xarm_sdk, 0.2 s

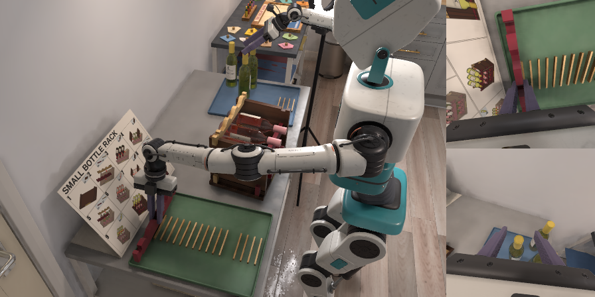R 613 -447 272, 74 20 -64, 26 -97 0, 72. L 632 405 52, -2 26 -97, -100 -8 0, 16. Base. Camera 132 1050 1060, 28 -69 -67, -93 -36 -1
right.set_servo_cartesian([613.4, -446.5, 272.0, 179.6, -50.0, 15.3])
right.set_gripper_position(479)
left.set_servo_cartesian([631.6, 404.6, 51.8, -179.8, 14.9, -85.3])
left.set_gripper_position(103)
base.move(0.0, 0.0, 0.0)

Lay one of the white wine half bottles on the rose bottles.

right.set_servo_cartesian([613.4, -446.6, 271.9, 179.6, -50.0, 15.3])
left.set_servo_cartesian([631.6, 403.9, 54.6, -179.9, 14.9, -85.3])
left.set_gripper_position(0)
